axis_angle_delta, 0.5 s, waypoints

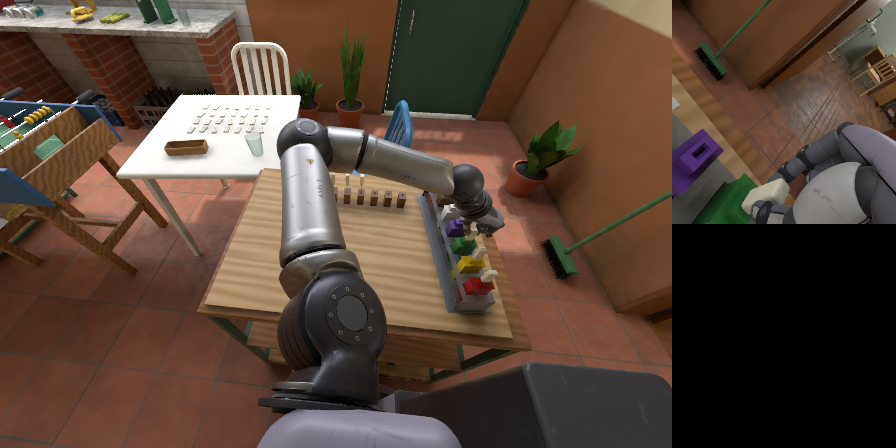R -246 -462 928, -2 -3 -100, -100 -7 2, 6, tips 14 26 104, 13 51 106, 5 38 53, -8 36 47. Base. Head -85 52. Camera 55 -77 1419, 5 -61 -79, -100 -9 0

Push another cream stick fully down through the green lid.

position: 0.3 -0.3 2.4; rotation: 0.16 -0.40 0.90 0.6; gripper: 1.4; thumb: 0.0 -0.6 0.0; index: 0.0 0.6 0.0; middle: 0.0 0.0 0.0; ring: 0.0 0.0 0.0
